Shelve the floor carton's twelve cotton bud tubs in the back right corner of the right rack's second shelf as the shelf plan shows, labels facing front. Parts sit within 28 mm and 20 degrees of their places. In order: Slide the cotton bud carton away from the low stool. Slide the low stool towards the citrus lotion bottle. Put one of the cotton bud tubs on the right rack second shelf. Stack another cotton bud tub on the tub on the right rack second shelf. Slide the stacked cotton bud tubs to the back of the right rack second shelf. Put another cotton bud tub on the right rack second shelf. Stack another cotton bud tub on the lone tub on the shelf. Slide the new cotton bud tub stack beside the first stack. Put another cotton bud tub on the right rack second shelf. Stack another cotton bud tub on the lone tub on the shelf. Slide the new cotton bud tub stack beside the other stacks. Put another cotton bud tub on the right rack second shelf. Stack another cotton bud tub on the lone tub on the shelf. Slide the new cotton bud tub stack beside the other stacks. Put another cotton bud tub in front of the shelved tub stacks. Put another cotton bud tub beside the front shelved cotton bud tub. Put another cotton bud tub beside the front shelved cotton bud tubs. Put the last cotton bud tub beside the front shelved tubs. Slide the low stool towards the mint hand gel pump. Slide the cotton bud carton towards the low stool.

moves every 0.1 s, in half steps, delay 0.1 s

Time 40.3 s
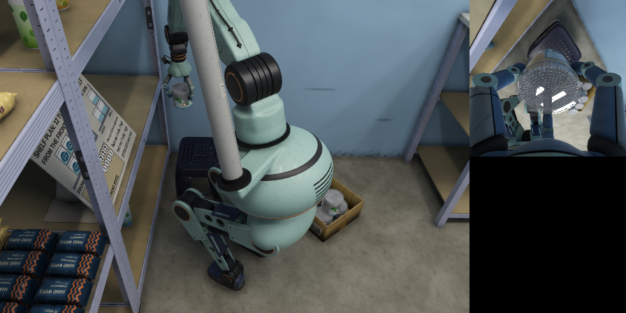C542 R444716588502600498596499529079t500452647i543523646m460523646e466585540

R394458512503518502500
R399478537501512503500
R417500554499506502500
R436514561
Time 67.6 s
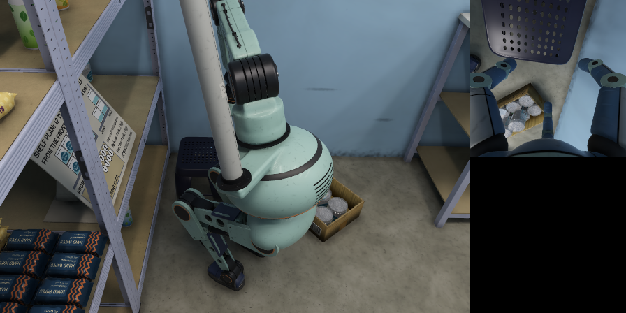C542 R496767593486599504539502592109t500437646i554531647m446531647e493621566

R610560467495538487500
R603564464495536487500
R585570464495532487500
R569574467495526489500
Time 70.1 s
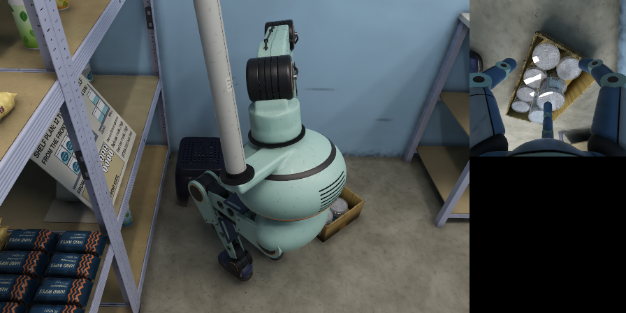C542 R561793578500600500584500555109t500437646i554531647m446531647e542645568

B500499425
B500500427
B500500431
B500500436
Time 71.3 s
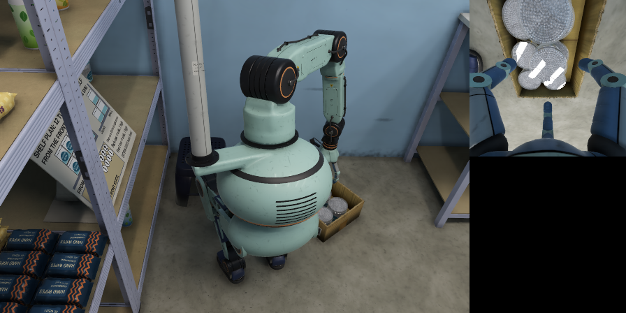C542 R599793552500600500599500513109t500437646i554531647m446531647e579645551

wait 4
R500516500
R502534501
R502546501
R502552501
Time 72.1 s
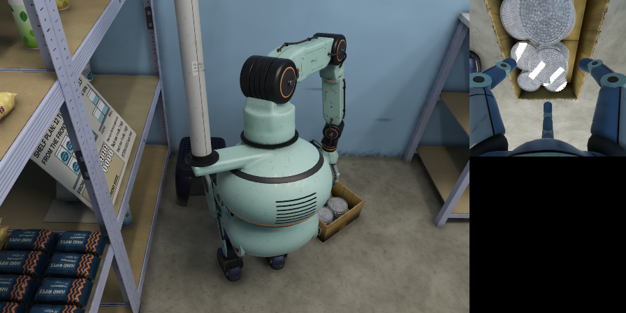C542 R600796552500600500599500513109t500437646i554531647m446531647e578649551

R501550503
R501542503
R502538501
R500536500
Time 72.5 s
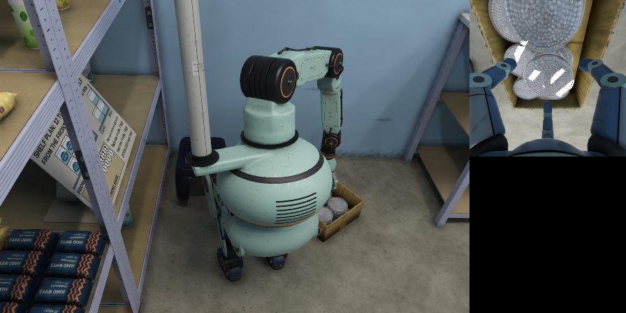C542 R600807552500600500599500513109t500437646i554531647m446531647e577660548

R500528500
R502518501t500506500i496497500m505497500
R502510501t500512500i491494500m510494500
Rt500511500i490494500m510494500
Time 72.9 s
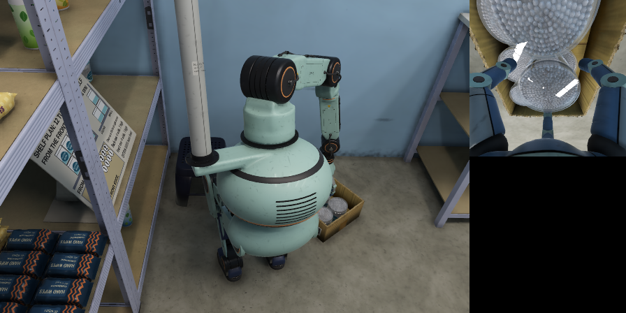C542 R600813552500600500599500513107t500439646i553531647m447531647e577667546

Rt500508500i490495500m510494500
Rt500504500i490495500m510494500
Rt500503500i496498500m504497500
Rt500495500
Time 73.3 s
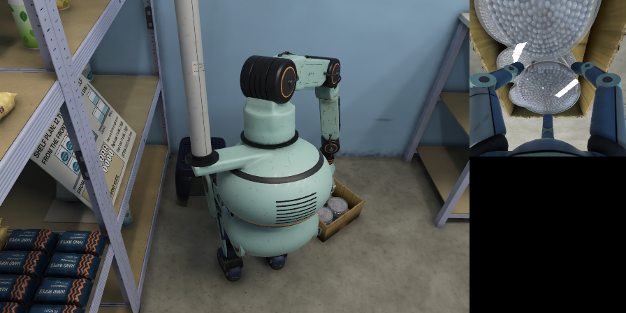C542 R600813552500600500599500513082t500450647i543525647m458524647e577667546

Rt500501500i491495499m509496499
Rt500507500i485491497m516492497
Rt500511499i482490496m519490496
R499498502
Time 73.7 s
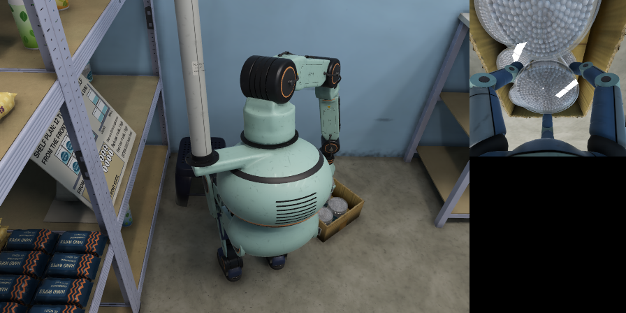C542 R600813552500600500599500513080t500449647i542522647m460522647e577667546

R499492502m517492496
R500484500
R501472498
R500458500i482493496
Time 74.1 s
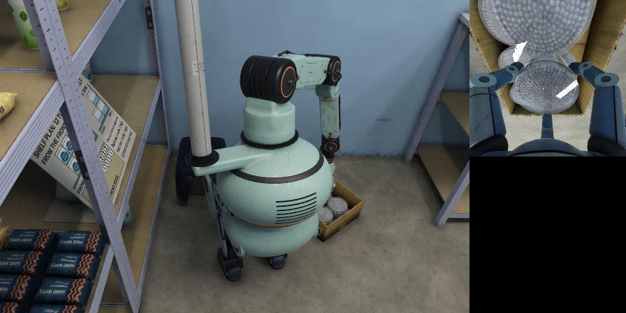C542 R600811552500600500599500513080t500449647i541522647m460522646e577665547

R500438500
R500418500
R498402499
R498398496
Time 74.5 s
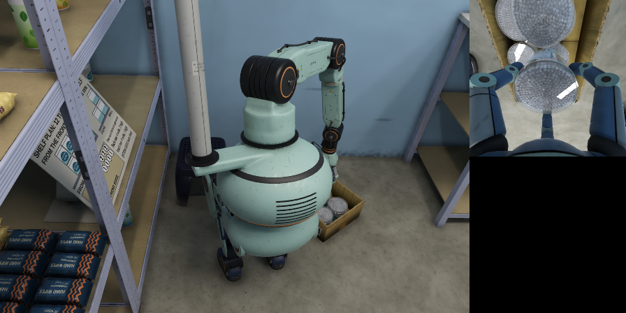C542 R600796552500600500599500513080t500449647i541522646m460522646e578651550

R499416497
R499440497
R497470498
hold
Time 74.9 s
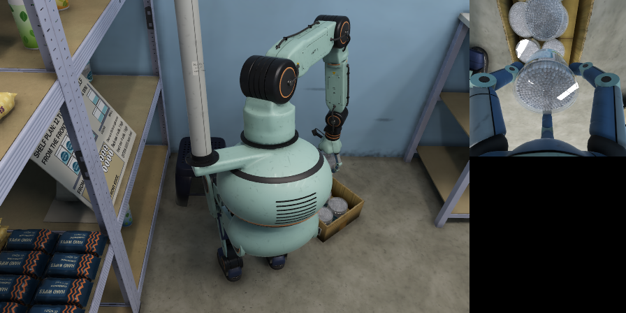C542 R600779552500600500599500513080t500449647i541522646m460522646e579633552

hold
hold
R487494508499502502500
R470486518499504502500
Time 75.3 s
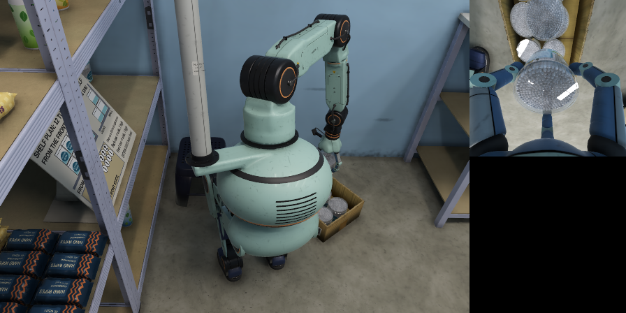C542 R599779552500600500599500513080t500449647i541522646m460522646e578632552

R445474535497506501500
R421464545496508502500
R404456548495508504500
R395452547495508504500
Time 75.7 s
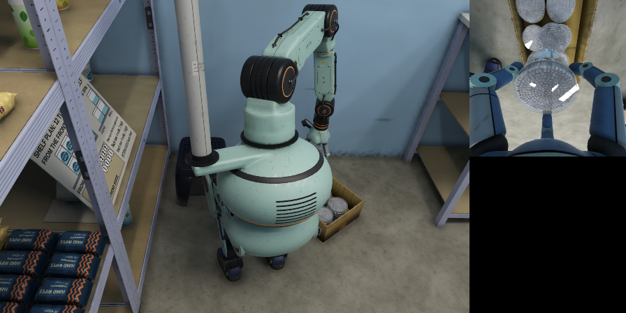C542 R586773560499600498600502508080t500449647i541523646m460522646e569627558

R388450542496510502500
R386450538497510501500
R387448534497508501500
R384446532497508501500
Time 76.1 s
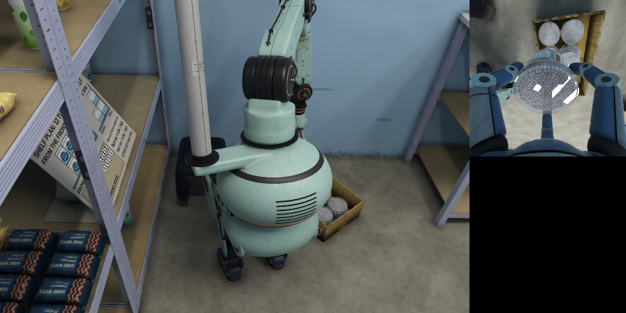C542 R561762570498600495600502501080t500449647i541523646m460522646e550615564

R384448527499506502500
R385448525499506502500
R385446525501506503500
R384446524502504501500
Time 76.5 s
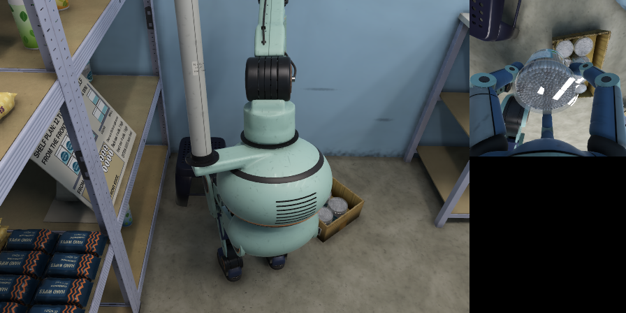C542 R536750576498600494600502497080t500449647i541522646m460522646e530604565

R385448523502504501500
R382448523502506501500
R380452522501510503500
R377454520499512504500
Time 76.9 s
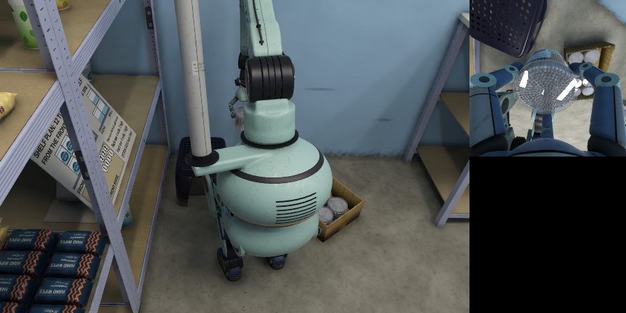C542 R510739581498600496600502493080t500449647i541523646m460522646e513594560

R379456514499514504500
R381456510501514503500
R376454507499516502500
R380456502497518501500i483493497m518493497
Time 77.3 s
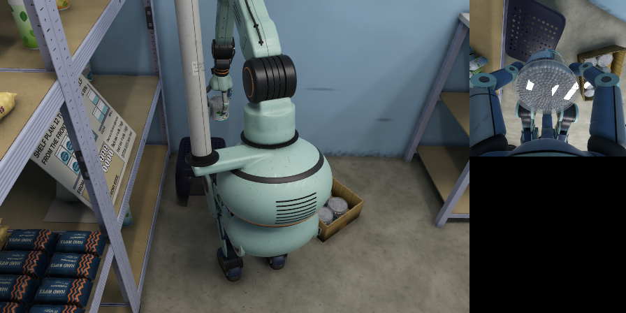C542 R484729584496600496599503484080t500449647i541523646m460522646e499588554

R377454498498520499500
R378450494498522499500
R382450492501522498500
R381448489501524498500
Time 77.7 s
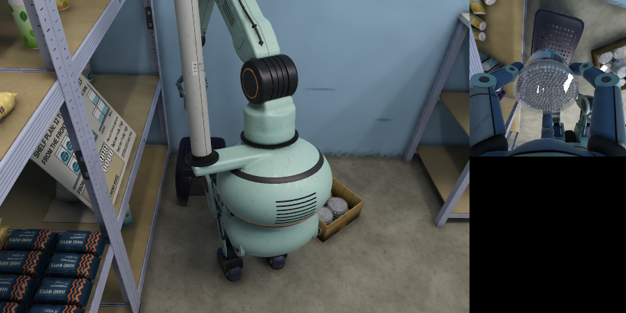C542 R457719584497600496595501469080t500449647i541523646m460522646e487584547

R380446490504524498500
R384450495504522498500
R388464515504520498500
R393484538503518499500
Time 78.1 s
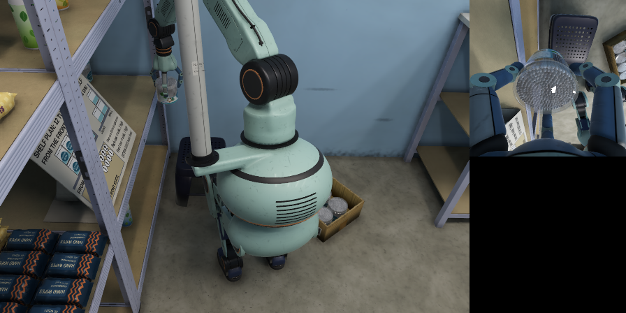C542 R431708583500600499588500453080t500449647i541523646m460522647e477584540

R411506555502512501500
R429520561502506501500
R453530550
R473536532
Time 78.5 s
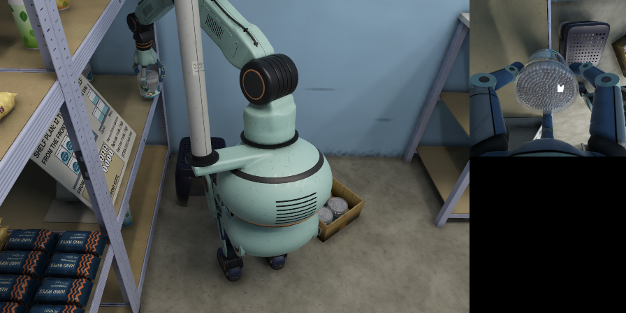C542 R413710595500600500584499446080t500449647i541523646m460522647e467599543

R487532515
R495522507
R499514502
R500508500
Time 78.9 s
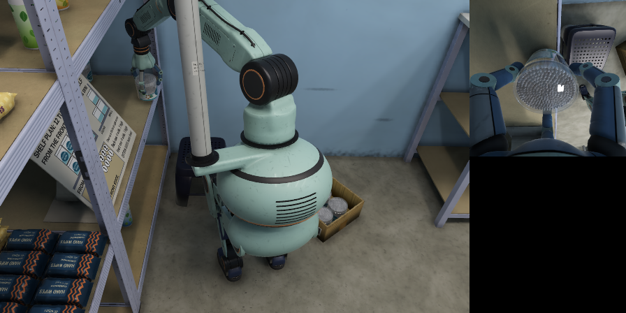C542 R410716598500600500584500446080t500449647i541523646m460522647e464610545

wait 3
R500500500t500505500i491496499m510497499
Rt500499500i500500501m500500501
Rt500498500i502501500m498501500
Rt500496500i503502500m497502500
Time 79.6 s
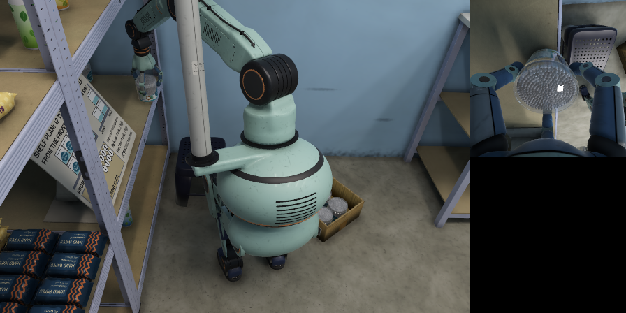C542 R410717598500600500584500446081t500449647i542523647m459522647e464610545

Rt500496500i503502500m497502500
hold
Rt500501500i503502500m496503500
hold
R500492500t500497500i506504500m494505500
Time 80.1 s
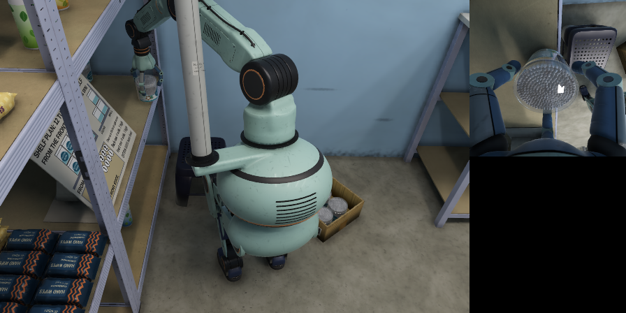C542 R410717598500600500584500446090t500444647i545525647m455525647e464610545

R499476502
R501450498500498500500
R508426491500496500500
R530428470500494500500t500496500i503503500m496502500
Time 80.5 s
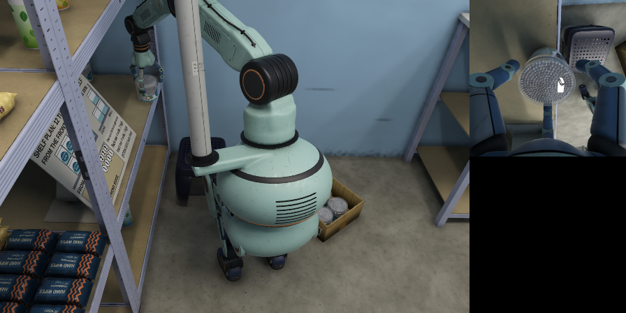C542 R410711598500600500585500447100t500442647i551529647m450529647e465606544

R559456443498492499500t500496500
R585482440497482501500
R610498457498468503500
R620510481497456505500
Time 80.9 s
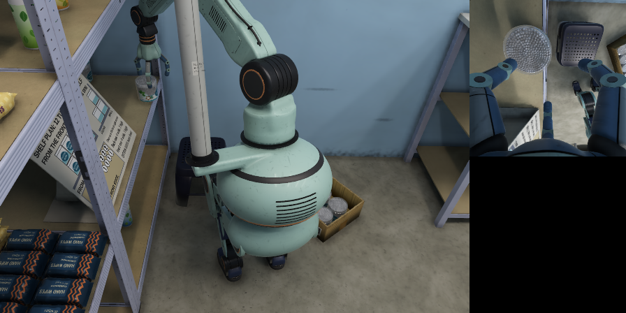C542 R422700588499600500589501454108t500438647i553531647m446531647e473586539

R620516502498450506500
R616526515500450507500
R613540519498454506500
R613554519499458504500
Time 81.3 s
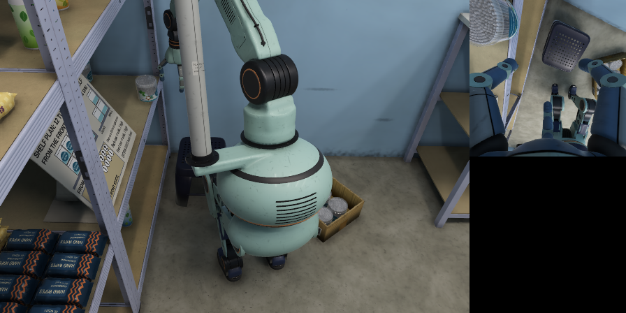C542 R448704586493600498599506487108t500438647i553532647m446531647e486577540

R611564516501462503500
R607570510502466501500
R603572505502470501500
R605574499500472500500
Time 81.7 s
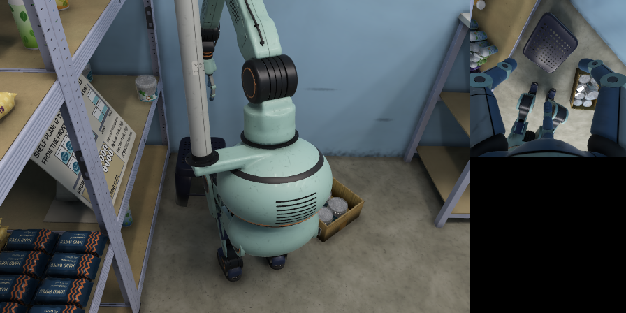C542 R472717589491599496598510516108t500438647i553532647m446531647e496582549

R603574495501476498500
R602574490501478498500
R607572486501478498500
R605568485502478497500
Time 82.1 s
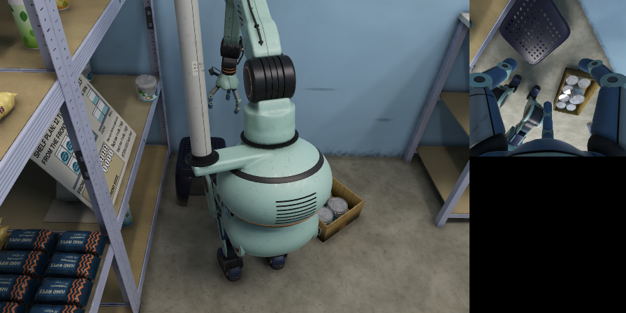C542 R495734588491599494593510534108t500438647i553532647m446531647e505591558

R606566483501478496500
R608564480501478496500
R611562479502478497500
R610560478502478497500
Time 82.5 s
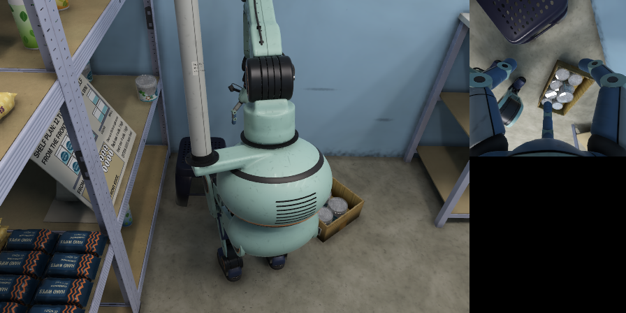C542 R518748584494600493586509549108t500438647i553532647m446531647e518602564

R612560478502478497500
R614556479502478497500
R614554479504478498500
R613552481504478498500
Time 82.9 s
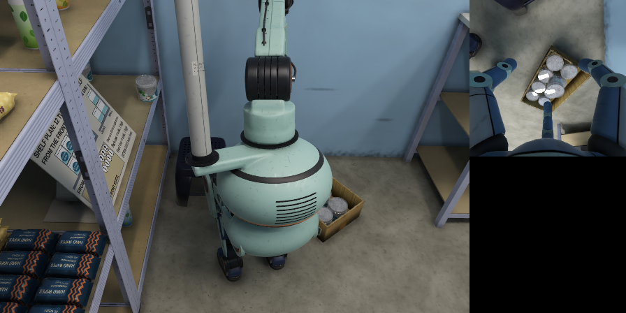C542 R543761579496600494577507563108t500438647i553532647m446531647e534614567

R615554482505478496500
R608558480507480497500
R606564476507480497500
R592572476505482496500
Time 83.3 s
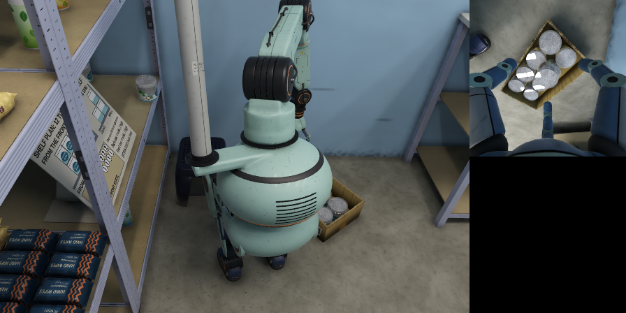C542 R568774575497600497566504575108t500438647i553532647m446531647e552627565

R574580478503486495500
R546572486502492497500
R520554492
R506534499501498498500
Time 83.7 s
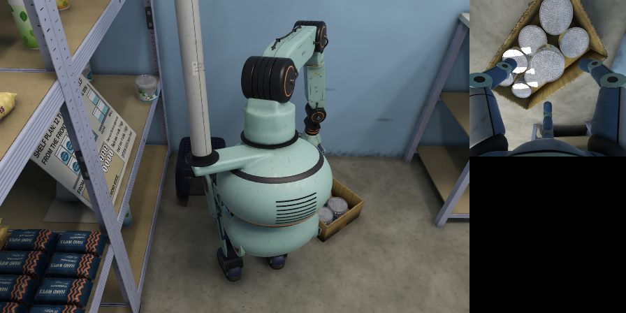C542 R584790570499600499558501581108t500438647i553532647m446531647e564643560

hold
R499502502
hold
hold
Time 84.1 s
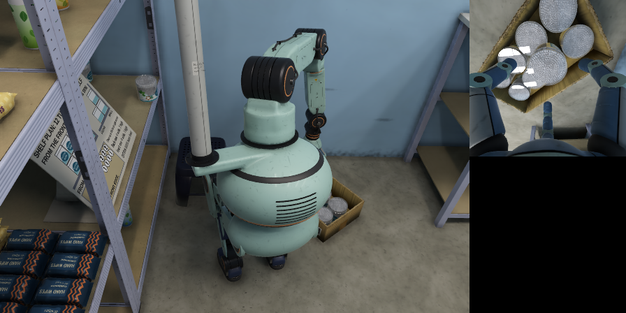C542 R585794569500600500558500582108t500438647i553532647m446531647e564648559

R500514500
R502530501
R502542501
R500548500
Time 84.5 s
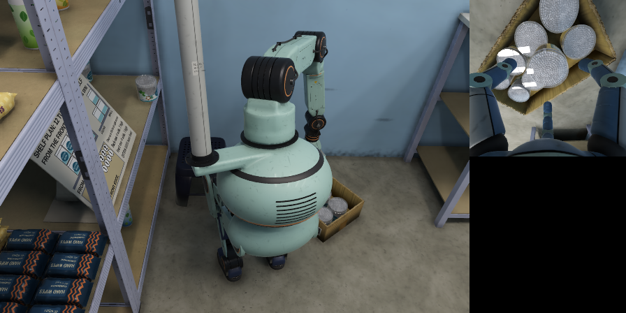C542 R585798569500600500558500582108t500438647i553532647m446531647e564651559

R500546500
R501540503
R501538503
R502538501
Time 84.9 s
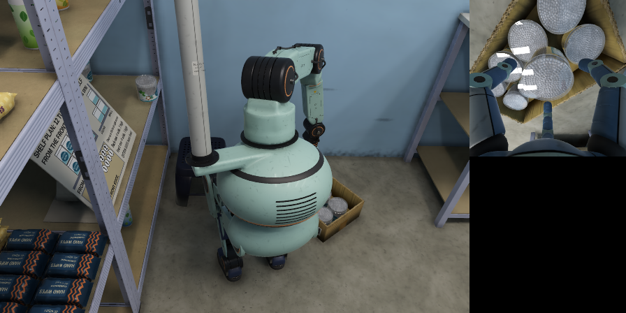C542 R585807569500600499558501582108t500438647i553532647m446531647e564661556

R500538500
R500538500
R501528503
R501518503
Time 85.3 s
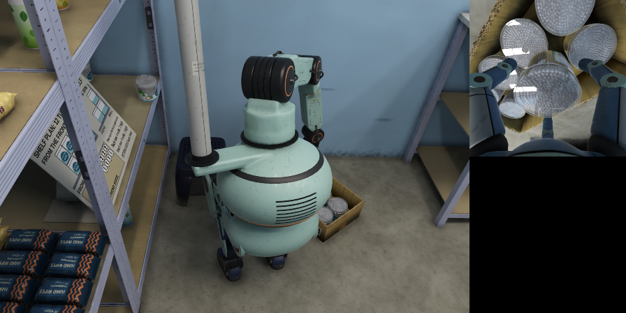C542 R585816569500600499558501582108t500438647i553532647m446531647e563671553

R499510502
hold
R500500500
Rt500509500i496497500m504498500
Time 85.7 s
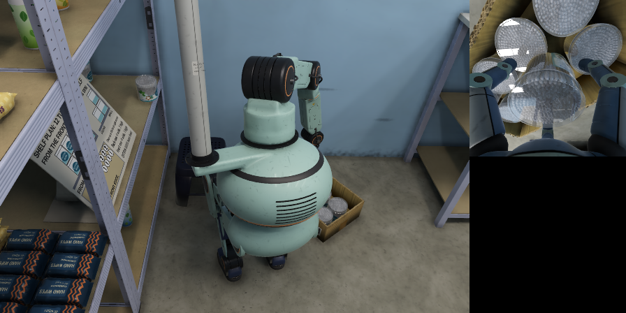C542 R585818569500600500558500582108t500438647i553532647m446531647e562674552

Rt500515500i491494500m509495500
Rt500513500
Rt500506500i491494500m509495500
Rt500490500i490494500m510495500
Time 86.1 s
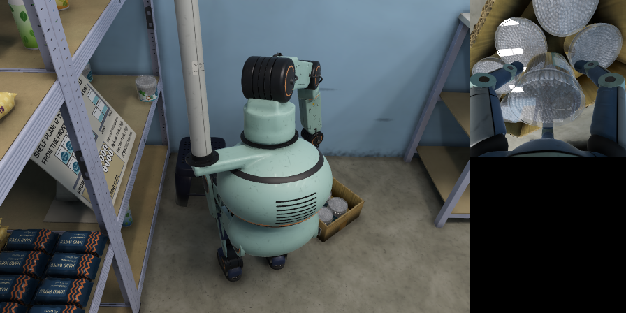C542 R585818569500600500558500582090t500450647i547527647m453527647e562673552

Rt500491500i499500500m501499500
Rt500499500i495497499m505497499
Rt500511500i488494498m512493498
Rt500516499i482490496m518490496
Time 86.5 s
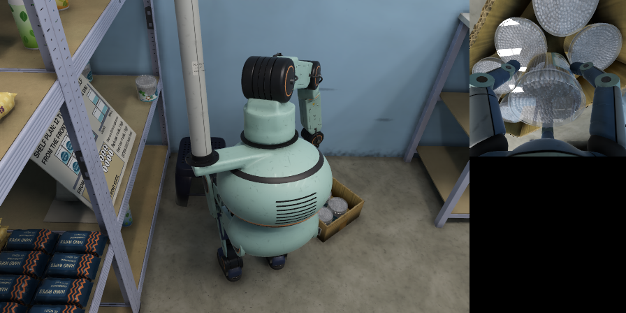C542 R585818569500600500558500582087t500443647i542524647m457524647e562673552

hold
hold
R500494500t500510499
R500484500
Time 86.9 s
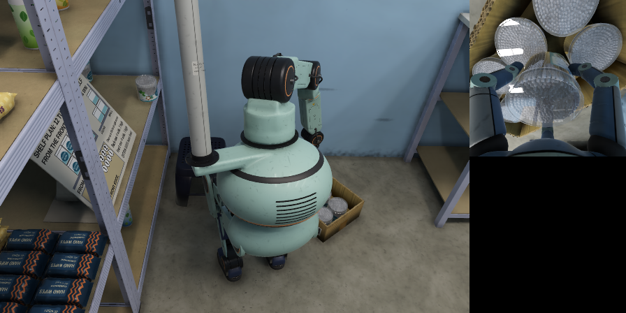C542 R585818569500600500558500582078t500449647i539522646m460522646e562673552

R502472501
R500462500
R500448500
R500436500
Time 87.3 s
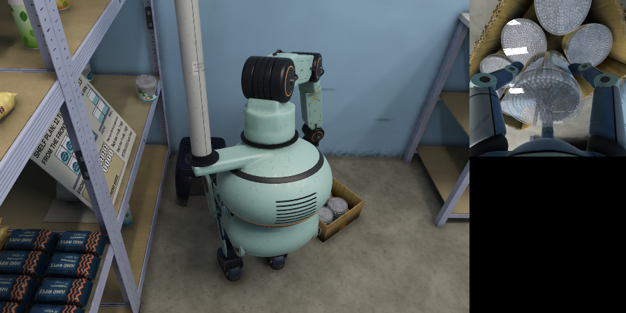C542 R585811569500600500558500582078t500449647i539522646m460522646e563667555

R499442497
R499456497
R501474498
hold
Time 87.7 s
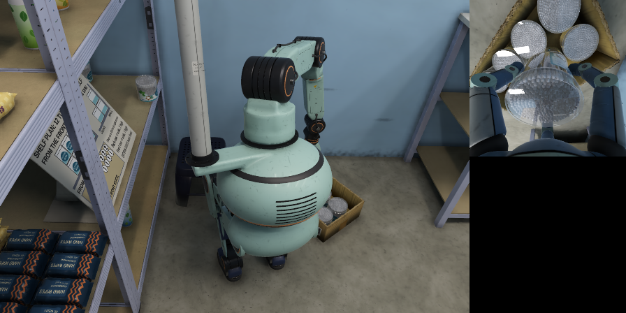C542 R585800570500600500558500582078t500449647i539522646m460522646e564654558

hold
R498500499
R497498501
R487492505500502500500
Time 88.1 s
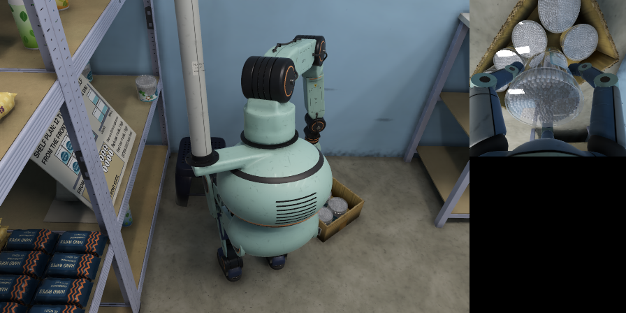C542 R585800569500600500558500582078t500449647i539522646m460522646e564653558

R471482514
R447466524497504501500
R424450530494508501500
R405440532494510501500
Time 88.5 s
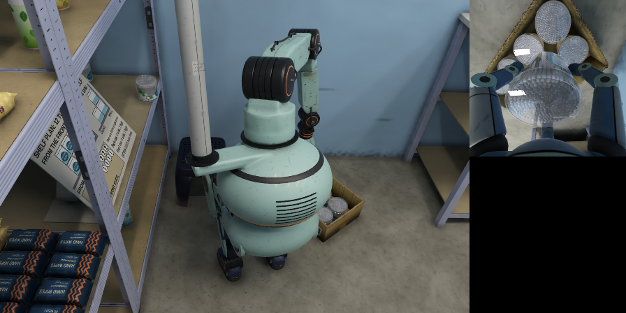C542 R576794573500600499560501580078t500449647i539522646m460522646e559649562

R397436529494510501500
R394432524497508501500
R394432519497508501500
R395432518496510502500
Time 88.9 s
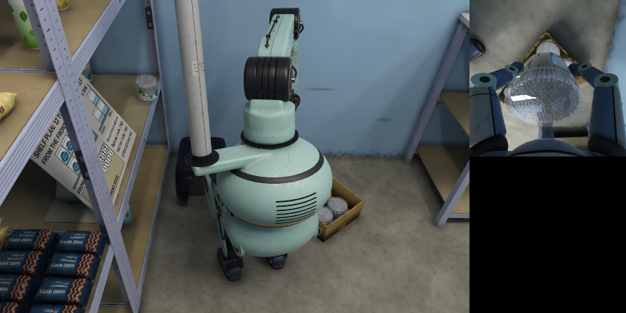C542 R554780579500600496565503576078t500449647i539522646m460522646e543634568

R394430517496510502500
R393430514499508502500
R392430513499508502500
R396432511499510502500
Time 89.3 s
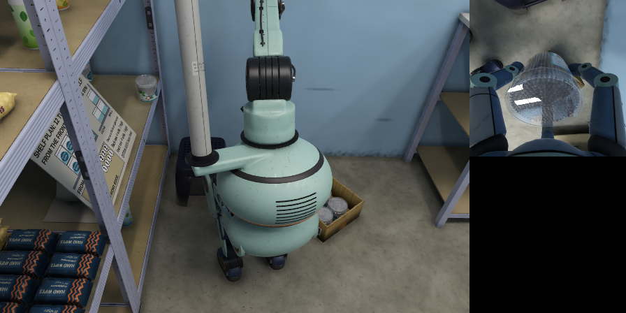C542 R530765583499600495570504571078t500449647i539522646m460522646e526619569

R397432509501510503500
R392430508501510503500i484493497m515493497
R392428508499510502500
R395430505499508502500
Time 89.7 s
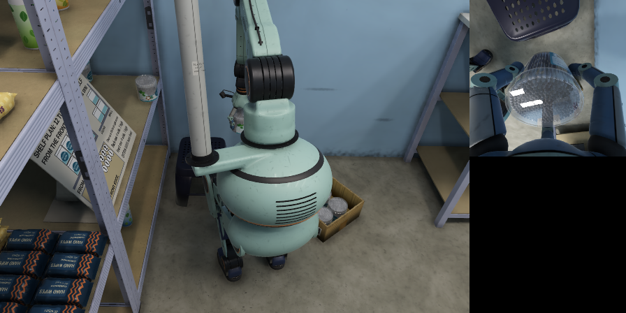C542 R507749585498600495575505566078t500449647i539522646m460522646e510605564

R393430504501510503500
R391432503501510503500
R392432501499510502500
R393430500500512500500
